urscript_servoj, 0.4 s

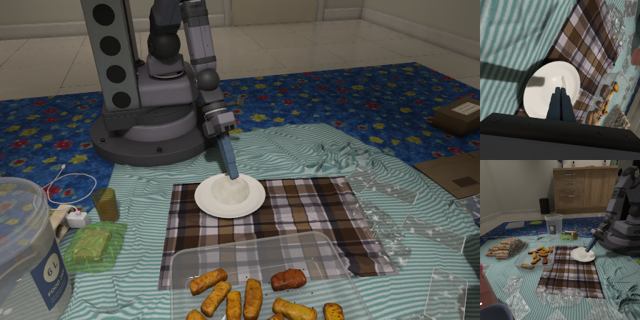R joints 71 29 134 9 -17 85, 190 -428 67, 13 -55 -83, 20 -80 56, 2. Torso joints 15. Camera 13 -1181 623, 21 81 -55, 97 -25 0
servoj([1.2477, 0.5038, 2.3453, 0.1561, -0.3053, 1.4861])
rq_move(252)
set_torso([0.015])

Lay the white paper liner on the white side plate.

servoj([1.2437, 0.5872, 2.3901, 0.1138, -0.4302, 1.5362])
rq_move(245)
